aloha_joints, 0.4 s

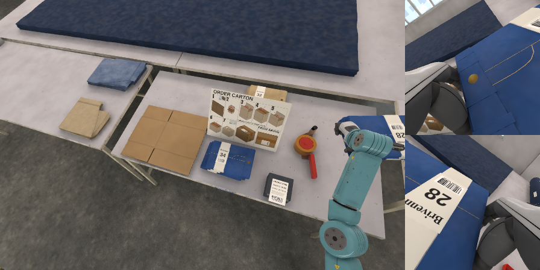R joints 112 4 -47 31 48 -82 29, 741 -122 1112, 1 21 -98, 100 -8 0, 60, tips 10 11 124, 19 85 126, 4 86 125. L joints 111 0 -39 30 39 -84 30, 739 104 1111, 1 -21 -98, -100 -9 1, 61, tips 11 -9 124, 18 -86 125, 4 -86 125. Torso joints 209. Base. Camera 346 549 1850, 48 13 -87, 7 -99 -11
[1.939, 0.000, -0.682, 0.532, 0.689, -1.458, 0.518, 0.64, 0.011, -0.009, 0.124, 0.018, -0.086, 0.125, 0.004, -0.086, 0.125, 1.959, 0.064, -0.814, 0.543, 0.842, -1.431, 0.504, 0.62, 0.010, 0.011, 0.124, 0.019, 0.085, 0.126, 0.004, 0.086, 0.125, 0.209, 0.000, 0.000, 0.000]

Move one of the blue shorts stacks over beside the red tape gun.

[1.940, -0.005, -0.684, 0.542, 0.692, -1.458, 0.520, 0.64, 0.016, -0.009, 0.125, 0.021, -0.085, 0.126, 0.004, -0.086, 0.125, 1.965, 0.050, -0.817, 0.540, 0.843, -1.431, 0.508, 0.65, 0.015, 0.009, 0.125, 0.021, 0.086, 0.126, 0.004, 0.086, 0.125, 0.209, -0.020, -0.057, 0.012]
